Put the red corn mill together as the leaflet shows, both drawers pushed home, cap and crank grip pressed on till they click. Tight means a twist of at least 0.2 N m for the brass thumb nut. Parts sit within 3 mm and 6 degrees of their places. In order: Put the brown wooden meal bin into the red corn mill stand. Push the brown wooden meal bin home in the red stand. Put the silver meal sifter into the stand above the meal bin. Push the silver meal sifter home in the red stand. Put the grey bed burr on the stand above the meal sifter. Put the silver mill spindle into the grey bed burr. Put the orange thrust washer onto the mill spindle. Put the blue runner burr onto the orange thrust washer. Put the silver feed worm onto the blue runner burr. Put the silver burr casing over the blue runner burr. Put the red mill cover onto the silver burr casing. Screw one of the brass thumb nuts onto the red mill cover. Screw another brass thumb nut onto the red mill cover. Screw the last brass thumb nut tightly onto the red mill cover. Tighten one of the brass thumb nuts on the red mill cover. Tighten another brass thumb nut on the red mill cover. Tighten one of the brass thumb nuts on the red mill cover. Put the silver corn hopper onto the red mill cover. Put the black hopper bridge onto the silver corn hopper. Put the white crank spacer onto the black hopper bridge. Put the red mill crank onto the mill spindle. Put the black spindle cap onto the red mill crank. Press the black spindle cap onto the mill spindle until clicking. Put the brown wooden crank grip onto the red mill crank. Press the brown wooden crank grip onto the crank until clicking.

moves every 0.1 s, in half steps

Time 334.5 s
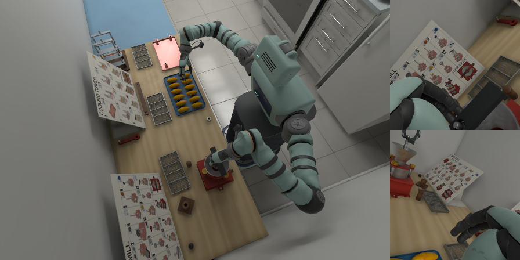C567 R483716422519591463452476415059t512503605i518574605m503574605e526716508 L518699300502600500594498534020t514477605i518445605m503445605e593679261

hold
hold
L504510498
L504524498
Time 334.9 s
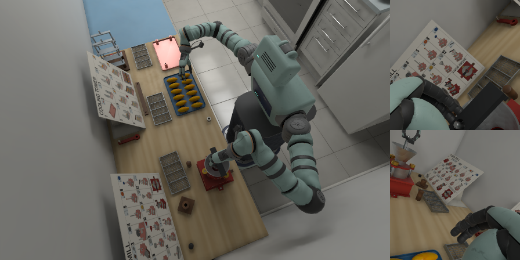C567 R483716422519591463452476415059t512503605i518574605m503574605e526716508 L518700299502600500594498534020t513477604i518446605m503445605e593679261

L502528498
L502526498
L504524500
L504520500
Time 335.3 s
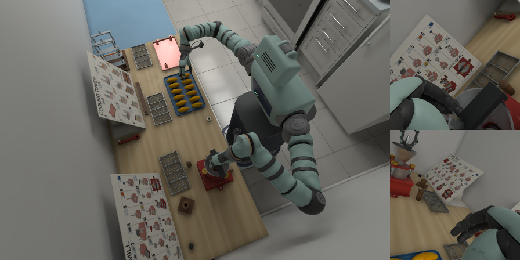C567 R483716422520591463452476415059t512503605i518574605m503574605e526716508 L518706299502600500594498534020t513477604i518446605m503445605e595681260

L502510500
hold
L502498500
hold
